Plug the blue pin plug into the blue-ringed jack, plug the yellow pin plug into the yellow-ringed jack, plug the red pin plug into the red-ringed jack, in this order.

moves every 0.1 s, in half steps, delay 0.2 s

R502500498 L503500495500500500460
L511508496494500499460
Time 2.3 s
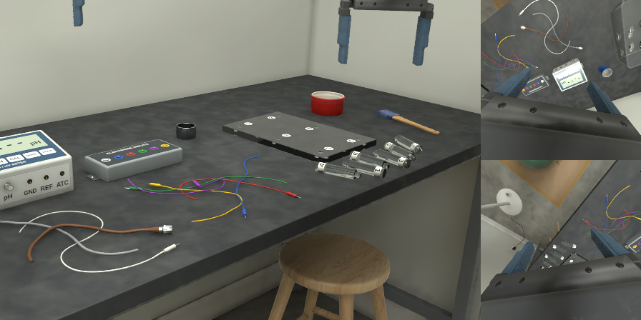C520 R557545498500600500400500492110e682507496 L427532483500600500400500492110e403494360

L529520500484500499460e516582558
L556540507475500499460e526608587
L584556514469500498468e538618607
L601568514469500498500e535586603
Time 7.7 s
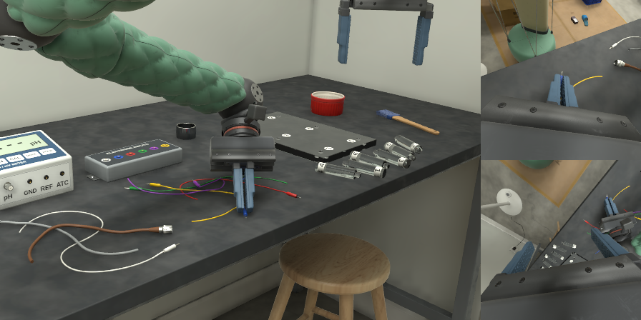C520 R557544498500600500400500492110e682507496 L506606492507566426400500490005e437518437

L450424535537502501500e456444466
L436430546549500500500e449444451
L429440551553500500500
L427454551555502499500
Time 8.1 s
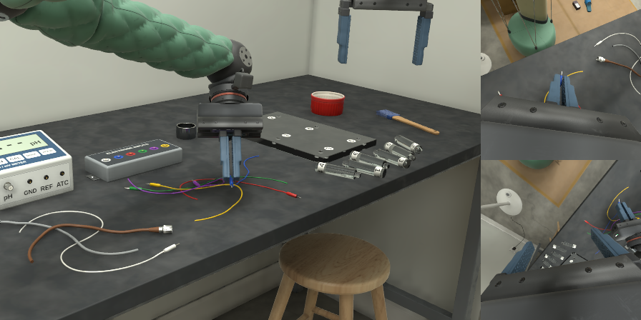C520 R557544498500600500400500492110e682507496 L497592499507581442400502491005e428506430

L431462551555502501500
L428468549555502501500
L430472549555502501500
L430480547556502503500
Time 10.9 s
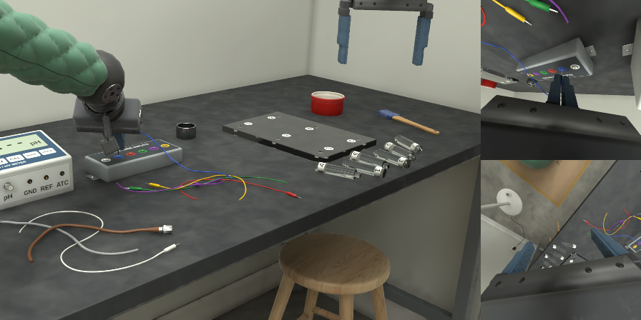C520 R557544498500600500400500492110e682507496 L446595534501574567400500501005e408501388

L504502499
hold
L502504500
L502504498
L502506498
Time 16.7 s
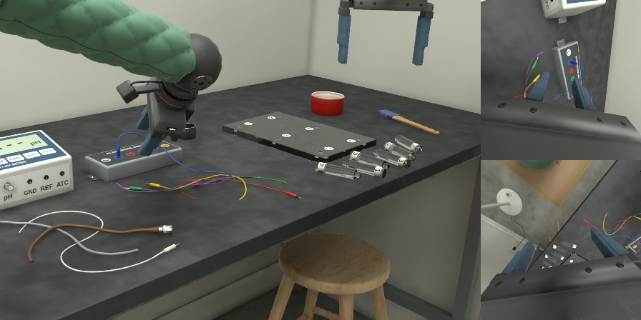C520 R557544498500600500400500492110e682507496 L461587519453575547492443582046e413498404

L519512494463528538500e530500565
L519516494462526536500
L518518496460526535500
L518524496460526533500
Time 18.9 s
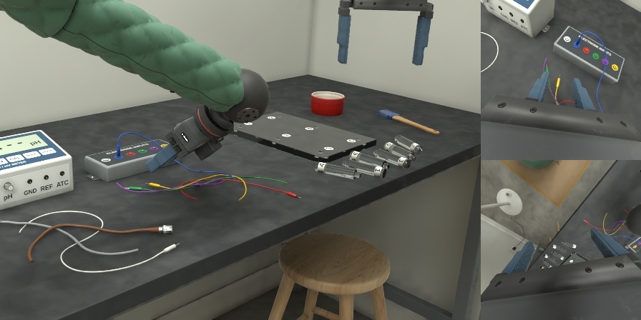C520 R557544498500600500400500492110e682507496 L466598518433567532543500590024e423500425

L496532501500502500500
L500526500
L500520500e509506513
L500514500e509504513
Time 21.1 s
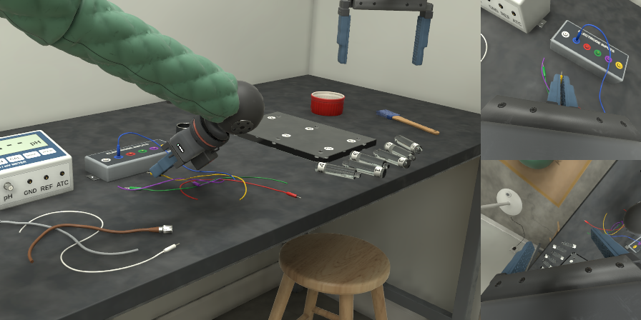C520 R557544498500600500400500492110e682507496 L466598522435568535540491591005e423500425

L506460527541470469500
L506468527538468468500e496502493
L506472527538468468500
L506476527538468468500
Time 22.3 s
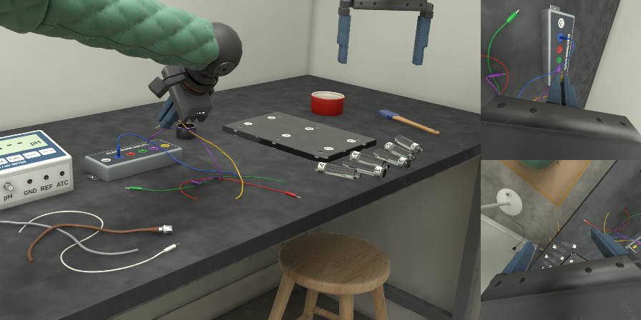C520 R557544498500600500400500492110e682507496 L467583539458574553448433553005e418504414

L501494524527468460500
L501494524525468460500
L500498522524466458500
L500500522524466456500
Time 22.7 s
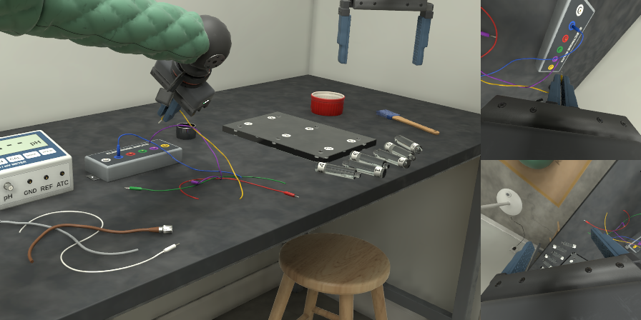C520 R557544498500600500400500492110e682507496 L467582545467575557420445525005e418507412

L500504520522466457500
L500506520522468457500e507520503
L500510520520468457500e507520503
L498516521518468456500e509526502
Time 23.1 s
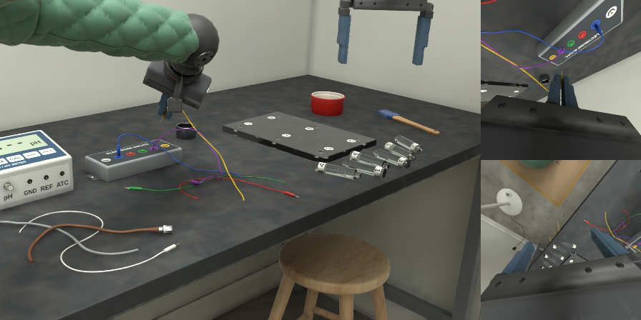C520 R557544498500600500400500492110e682507496 L467583549474575561405467500005e418510410

L500524518516468456500e511530504
L499532515512476467500
L500538510507486482500
L503536504503496493500
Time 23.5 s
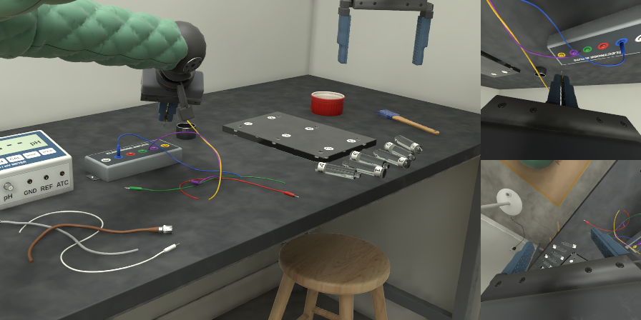C520 R557544498500600500400500492110e682507496 L466587553483574564403497478005e419515409

L504528499
L504514497
hold
L502500498
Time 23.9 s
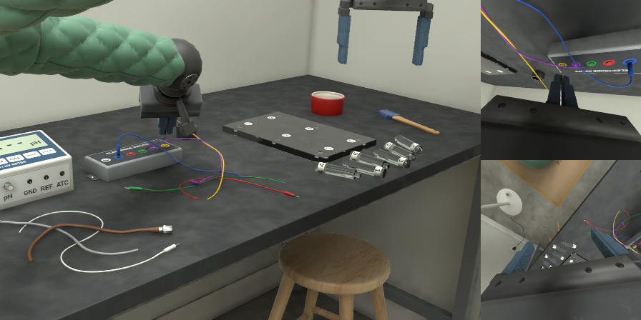C520 R557544498500600500400500492110e682507496 L466593554484574565403500476005e420518409

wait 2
L502504500
L502508500
L502510500
L500508500
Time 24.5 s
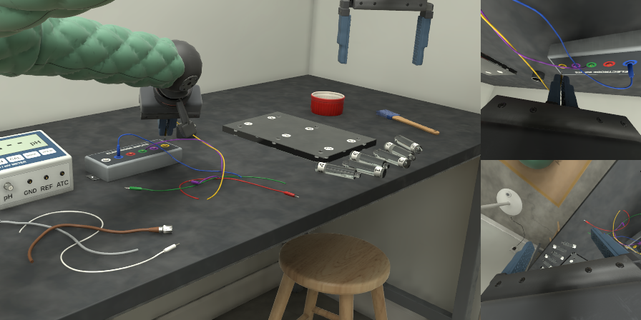C520 R557544498500600500400500492110e682507496 L466594554484574565403500476005e420519409

L502506500
L502506498
L502506498
L502506498
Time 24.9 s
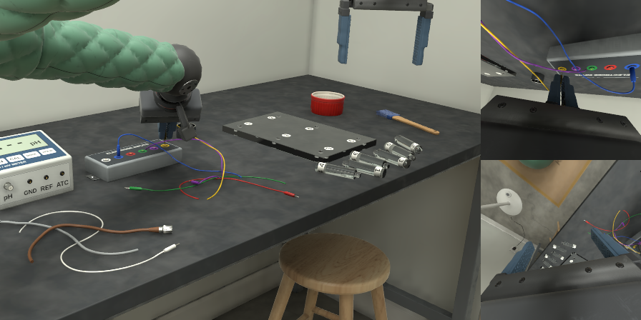C520 R557544498500600500400500492110e682507496 L466596554484574565403500476005e420519409

L502506498
hold
hold
hold
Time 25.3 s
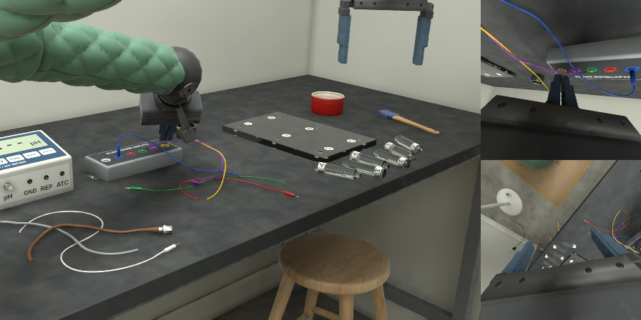C520 R557544498500600500400500492110e682507496 L466596554484574565403500476005e421520409

L502506498
L502510498
L502514498
L502516500
L502516500
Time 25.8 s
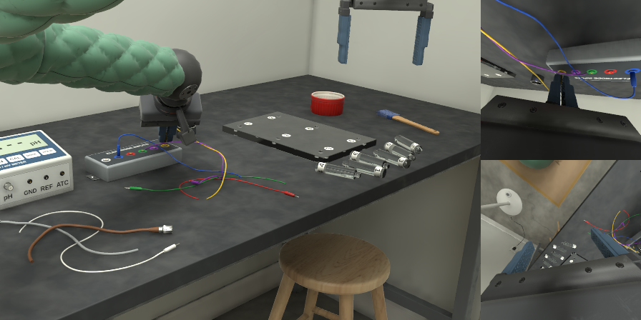C520 R557544498500600500400500492110e682507496 L466597554484574565403500476005e421520409

hold
hold
L502504498
L502502498
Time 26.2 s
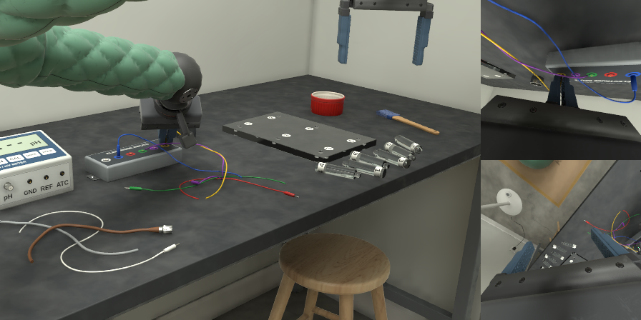C520 R557544498500600500400500492110e682507496 L466598554484574566403500476005e421521409

L502500498
hold
hold
L502498498500500500510
hold
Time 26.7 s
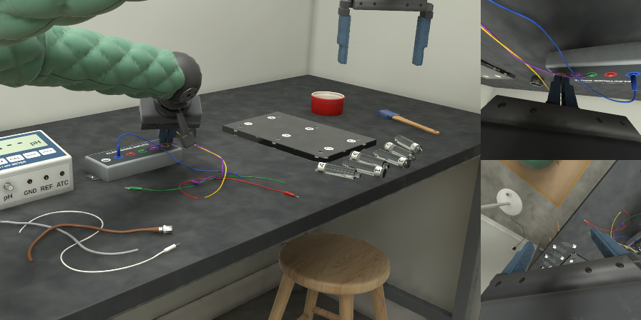C520 R557544498500600500400500492110e682507496 L466598554484574565403500476005e421521409

hold
hold
hold
L502500500
hold
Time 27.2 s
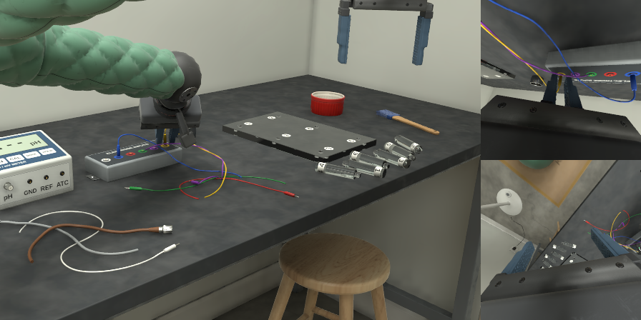C520 R557544498500600500400500492110e682507496 L466598554484574565403500476015e421521409

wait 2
L511480484
L522460469498498498500e491480496
L543448452489496486500
L564452442476494470500
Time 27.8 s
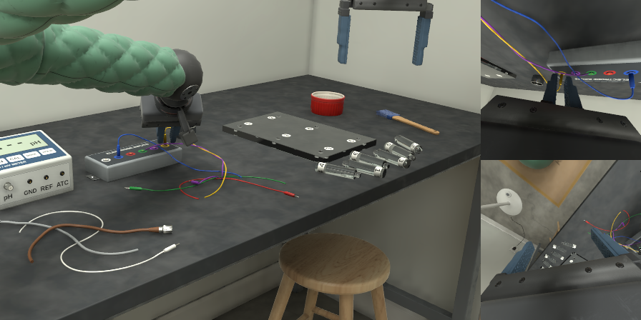C520 R557544498500600500400500492110e682507496 L468595551484575565403501475015e419519408

L576464440466492462500
L576476444461490459500
L580488449457490458500
L576492452455488460531
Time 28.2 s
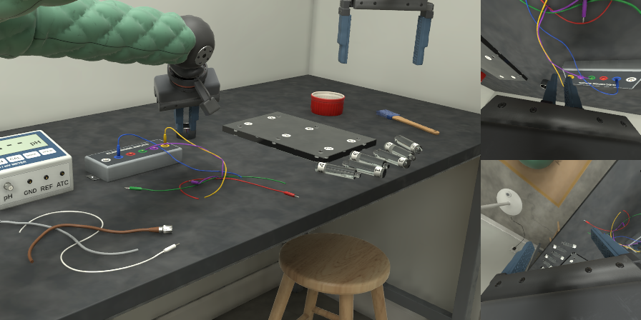C520 R557544498500600500400500492110e682507496 L481587540500588548407517468015e418514407

L574496454454488462500e520508539
L573500457454488464500e523512542
L573504459452488467500e528520545
L571506459451486469500e532526547
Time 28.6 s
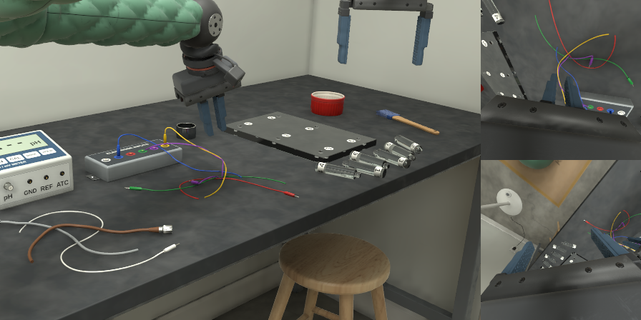C520 R557544498500600500400500492110e682507496 L496586531522596520416528453038e420514412

L572508461449488471500e537528550
L570514461448488474500
L568518462446488476500
L566520464445490478500
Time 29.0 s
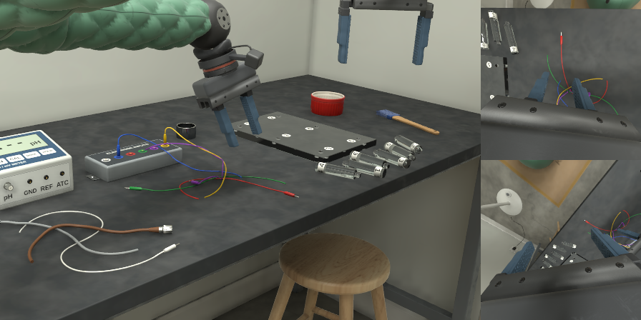C520 R557544498500600500400500492110e682507496 L510588523540591489427525436046e426519420

L566524464445490480500
L561528467448492484500
L547532472459494488500
L536530478474498493500
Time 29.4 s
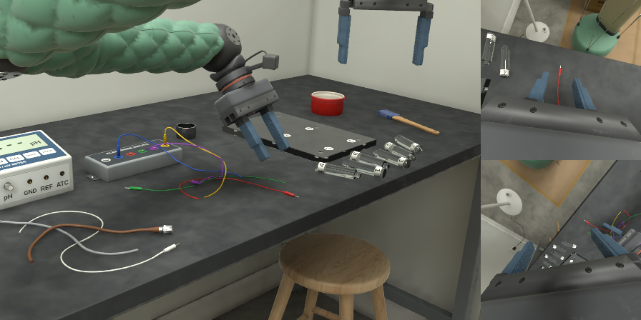C520 R557544498500600500400500492110e682507496 L522592516554574460435507425046e434528428

L518520488487500496500
L509506494
hold
hold
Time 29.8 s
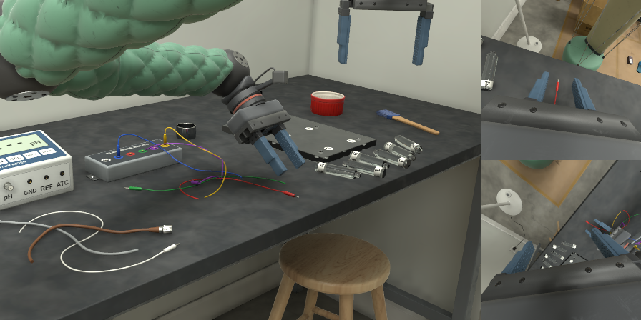C520 R557544498500600500400500492110e682507496 L527596514557566452435500424046e438532430

L500508500500498502475
L500514500
L500524500500496500500
L502530500
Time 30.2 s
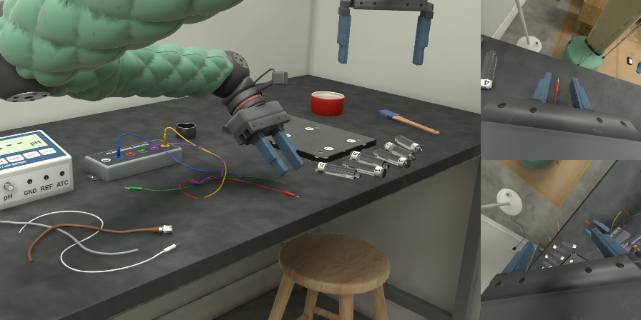C520 R557544498500600500400500492110e682507496 L527598514557567452436500423021e438533430

L502534498502498500500e512508510
L502532498502498500500e515510511
L500524500
L502520498
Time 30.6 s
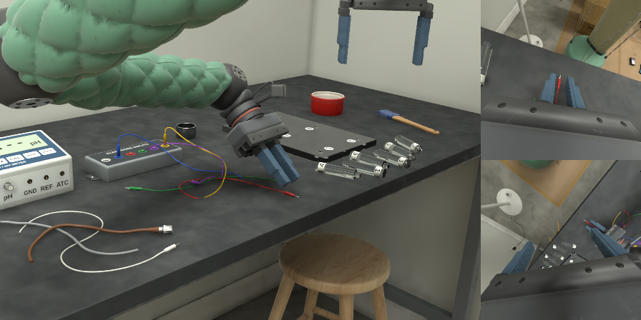C520 R557544498500600500400500492110e682507496 L527604514558567454437500422021e439534430

L502514500
L502512498
hold
L502504498
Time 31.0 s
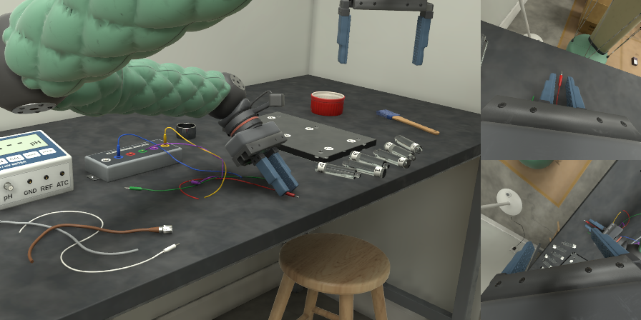C520 R557544498500600500400500492110e682507496 L527607514558567454438500422021e440536430

hold
hold
L502502498
L502500498500500502488
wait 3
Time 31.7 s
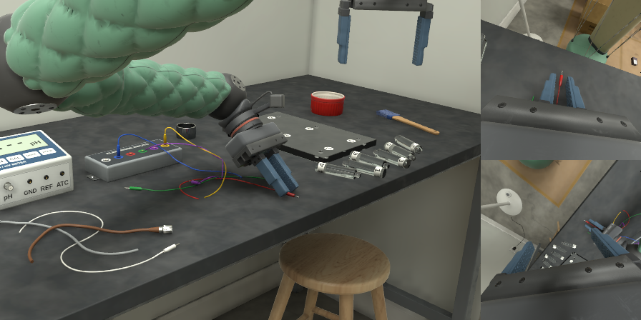C520 R557545498500600500400500492110e682507496 L527607514558567454438500422014e440536430

L502500498500500500493
hold
L502500498
hold
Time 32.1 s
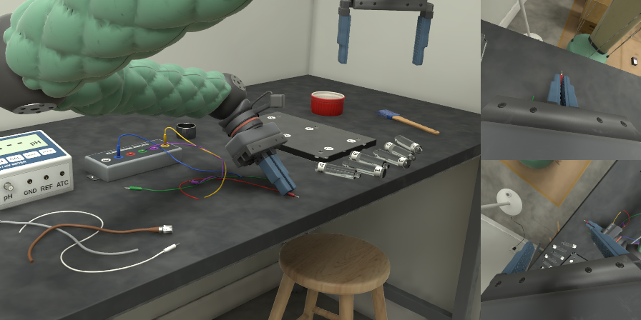C520 R557544498500600500400500492110e682507496 L527607514558567454438500422005e440536430

hold
L496476501
L485452505502500502500
L458432515515500513500
L435428521527500525500
L416430527536502536500
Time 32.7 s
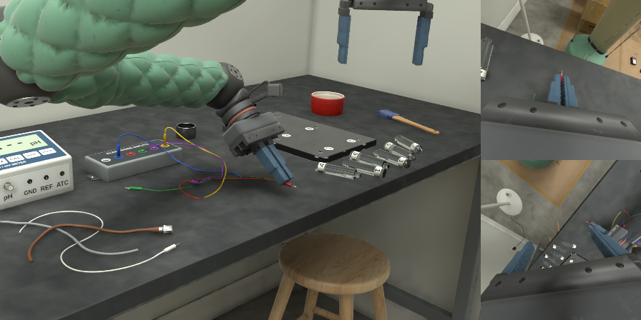C520 R557544498500600500400500492110e682507496 L523600515556570456438501422005e437531429

L414444528536502538500e463434487
L410456530539502541500e466438484
L408464531539502541500e470448482
L412472530539504541500e476460480
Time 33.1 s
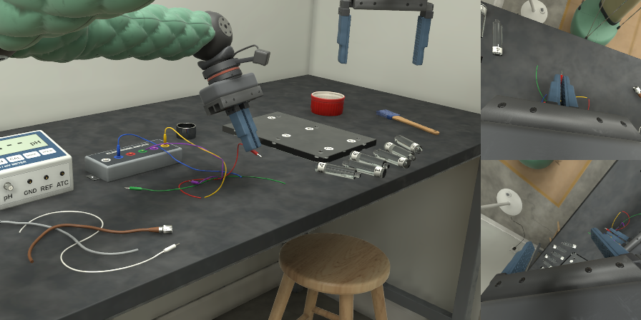C520 R557544498500600500400500492110e682507496 L505587522535591477436505423005e427517424

L414476528539504541500e477466478
L412480528539502541500
L414486528537502542500
L414492528537502542500
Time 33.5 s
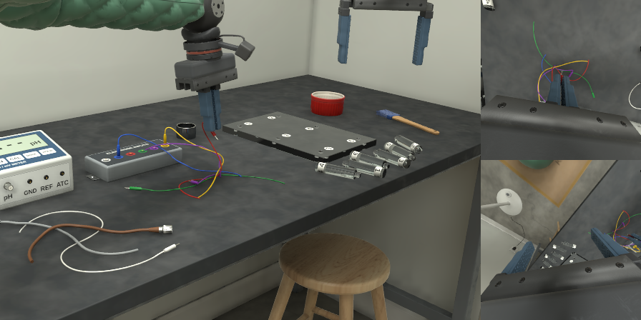C520 R557544498500600500400500492110e682507496 L486582528507600503433507426005e421509417

L414498528537502543500
L417504525535502544500
L419510524535502544500e496500491
L421522524535502544500
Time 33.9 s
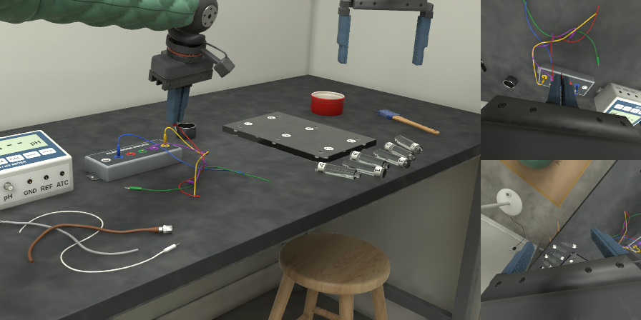C520 R557544498500600500400500492110e682507496 L468581534478593528430505429005e417507411

L429530522533502542500
L448542515525502532500
L469544508513502516500
L486540503506500507500
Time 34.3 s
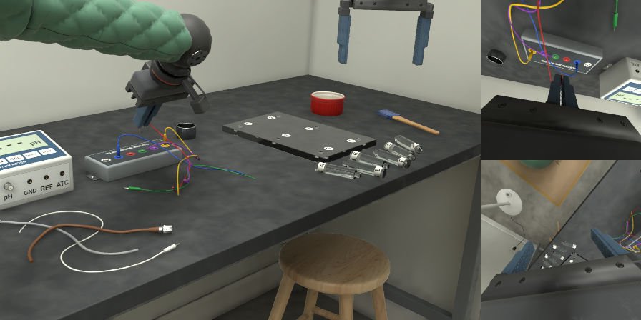C520 R557544498500600500400500492110e682507496 L454587539455576547428500430005e417509408

L496530501
L504516497
hold
L502500498
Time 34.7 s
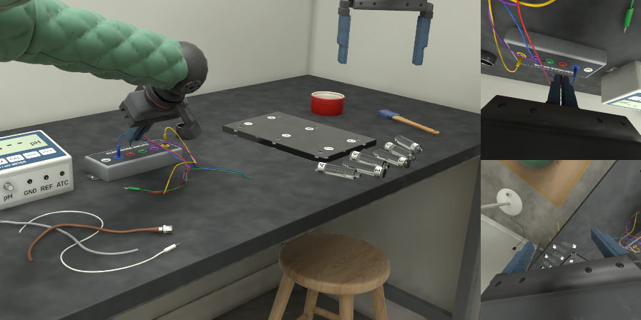C520 R557544498500600500400500492110e682507496 L452593539453573549428500430005e418512409

hold
hold
hold
hold
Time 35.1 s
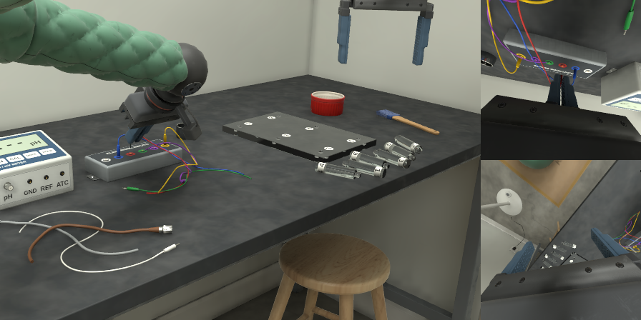C520 R557544498500600500400500492110e682507496 L452593539453573549428500430005e418512409

hold
hold
hold
hold
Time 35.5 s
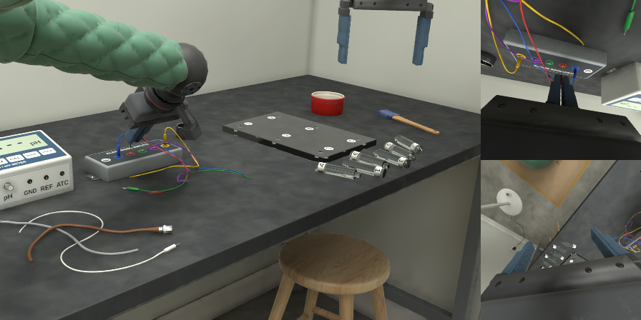C520 R557544498500600500400500492110e682507496 L452593539453573549428500430005e418512409

hold
hold
hold
hold
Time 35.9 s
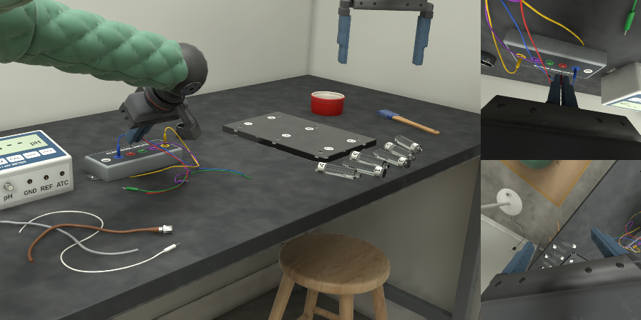C520 R557544498500600500400500492110e682507496 L452593539453573549428500430005e418512409

hold
hold
hold
hold
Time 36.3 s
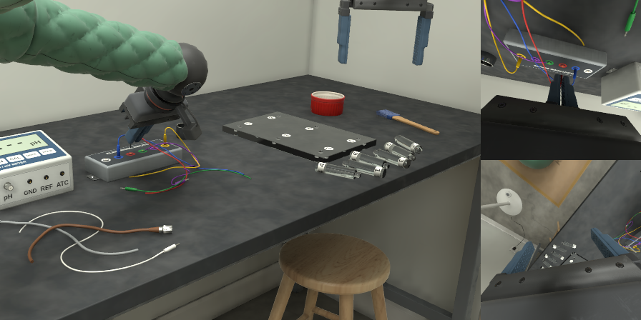C520 R557544498500600500400500492110e682507496 L452593539453573549428500430005e418512409

hold
hold
hold
L502504500
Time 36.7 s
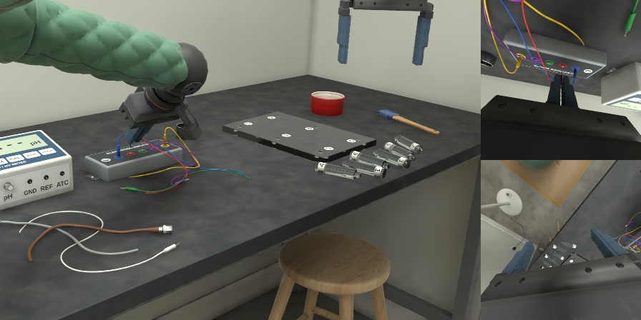C520 R557544498500600500400500492110e682507496 L452593539453573549428500430005e418512409

L502508500
L502510500
L502508498
L502506498
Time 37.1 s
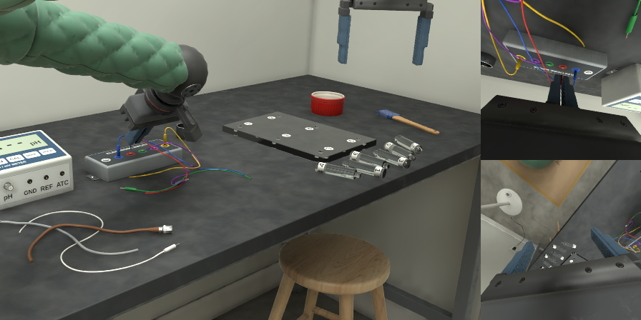C520 R557544498500600500400500492110e682507496 L452595540453573549428500430005e418512409

L502506498
L502508498e507502515
L502508498
hold
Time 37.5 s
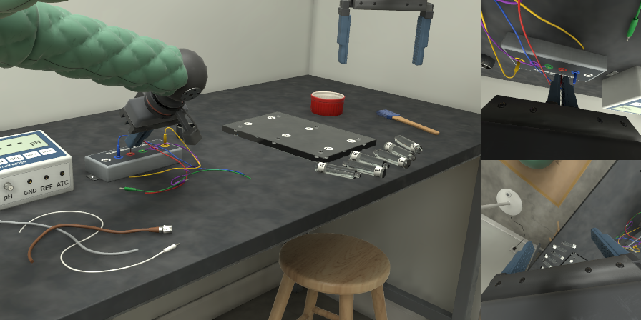C520 R557544498500600500400500492110e682507496 L451596540453573549428500430005e418513409

hold
hold
L502506498
L502510500
L502514500
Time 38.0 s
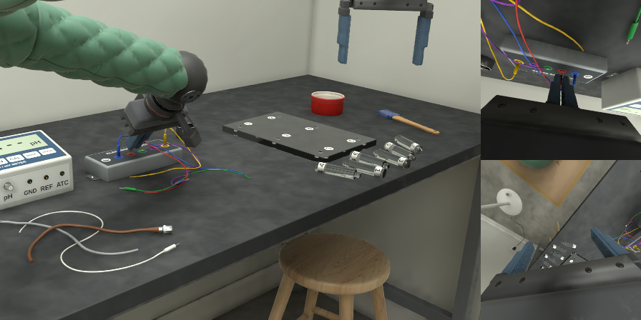C520 R557544498500600500400500492110e682507496 L452597540453573549428500430005e418513410

L502516500
hold
L502510498
hold
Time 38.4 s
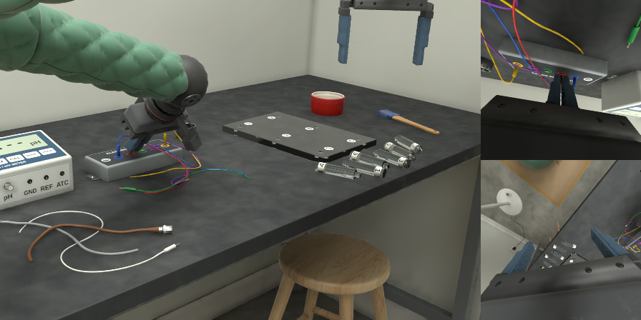C520 R557544498500600500400500492110e682507496 L451598540452573549428500430005e419514410

hold
L502504498
L502502498
L502500498
L502498498
hold
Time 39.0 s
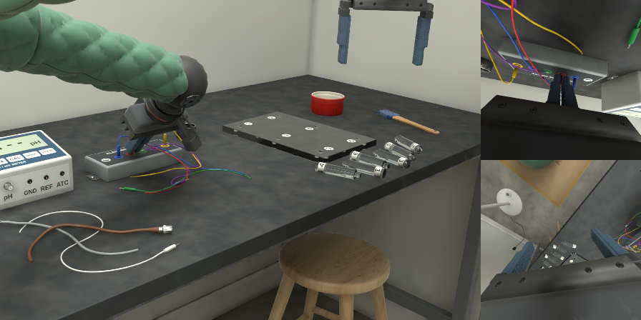C520 R557545498500600500400500492110e682507496 L451598540453573549428500430005e419513410

hold
hold
L502498498500500500510
hold
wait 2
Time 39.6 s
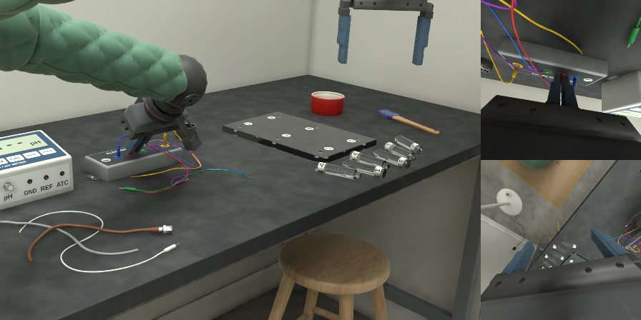C520 R557544498500600500400500492110e682507496 L451598540453574549428500430015e418513410

L504498497
L511482492
L519462482
L527434472
L532416465500500500526e488470490
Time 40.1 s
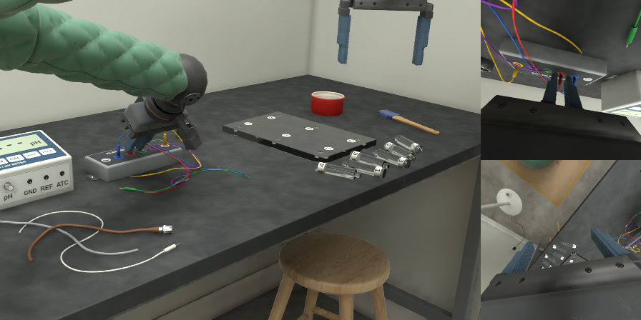C520 R557544498500600500400500492110e682507496 L453596539453574549428500430015e418512408

L534406467e488466492
L531408469e491470494
L525422474e493478495
L518442480e496484499
